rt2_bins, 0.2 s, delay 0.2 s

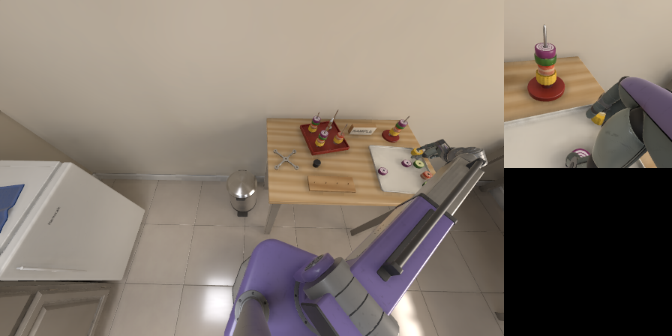R 804 -364 89, 19 41 -90, 91 -42 0, 30, tips 15 14 122, 15 81 123, 7 36 86, -9 31 79, -18 32 70. Base. Camera 20 194 811, 49 19 -85, 36 -93 0

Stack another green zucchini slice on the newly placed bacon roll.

0 129 116 116 128 128 128 174 128 128 128 128 128 128 128 128 128 128 128 128 128 128 128 128 128 128
